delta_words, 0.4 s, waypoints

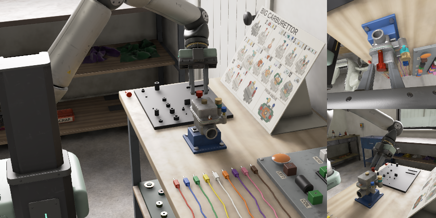R 82 652 1446, 1 75 -67, 100 0 1, 27. Camera 1649, -2 44 90, 100 3 0

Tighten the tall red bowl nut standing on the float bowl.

R up 3 near 4 tipaway 25
